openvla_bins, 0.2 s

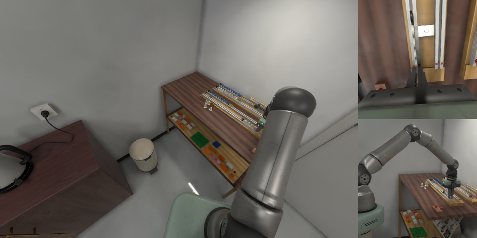R 523 70 832, 0 66 75, 79 -46 41, 4. Base. Camera 1544, 0 -66 -75

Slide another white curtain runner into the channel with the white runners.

123 123 132 128 128 128 0 128 128 128
